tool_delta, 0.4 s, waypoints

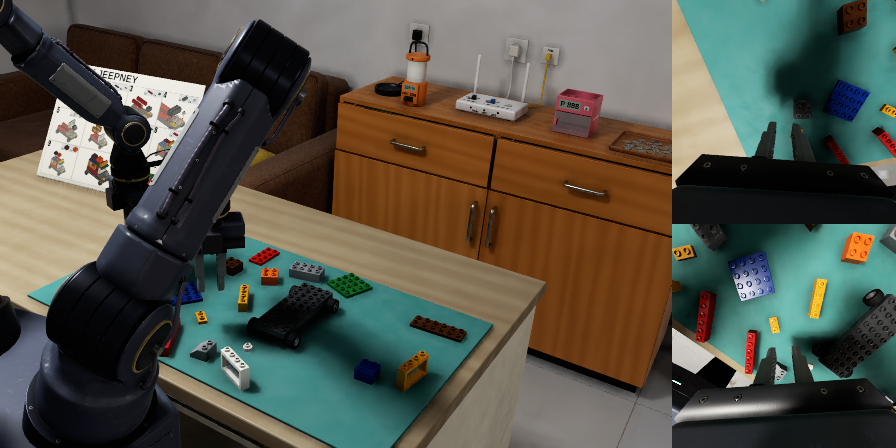R -184 626 1055, 0 100 -1, 97 0 25, 21. L -351 637 1219, 0 100 0, 62 0 -78, 21. Base. Camera 719, 2 43 90, 100 -5 0

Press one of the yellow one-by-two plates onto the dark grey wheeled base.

R524483546500500487500 L500500499500500500500 B500500500
